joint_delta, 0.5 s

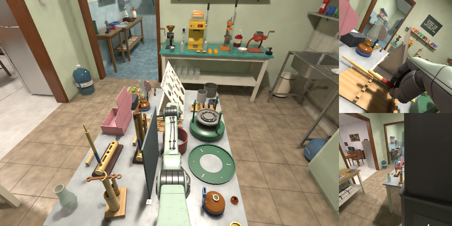R joints -9 47 55 -6 -47 9, 925 134 85, 31 4 -95, 95 3 31, 9, tips 20 41 148, 31 69 150, 9 70 150, -13 52 68. Torso joints 524. Base. Head 9 38. Camera 116 14 758, 78 12 -61, 15 -99 0

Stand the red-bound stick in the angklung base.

R565408770633349509491t502523491i498487495m499488494r500500500 B500500500
